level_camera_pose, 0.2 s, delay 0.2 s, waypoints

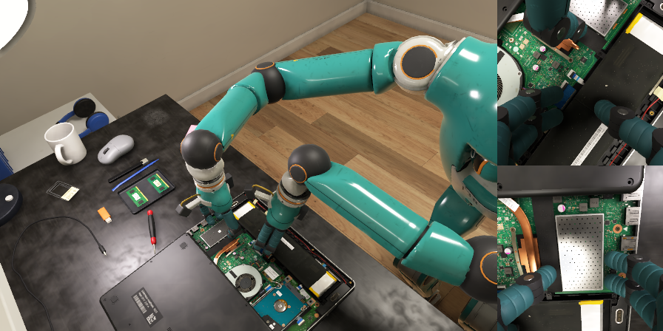R -137 704 507, 0 100 0, -64 0 77, 43, tips 0 -30 145, 12 30 147, -12 30 147. L -42 700 467, -39 92 3, 29 9 95, 27, tips 0 22 144, 12 -23 147, -12 -23 147. Camera 736, -8 71 69, 99 11 0
R466676377500600500436500577043t500500500i500500500m500500500 L489675367461592503529509595027t500500500i500500500m500500500

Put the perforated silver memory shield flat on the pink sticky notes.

R465676377499600500436499577033t500505500i500495500m500495500 L489677366462592502528510596033t500506503
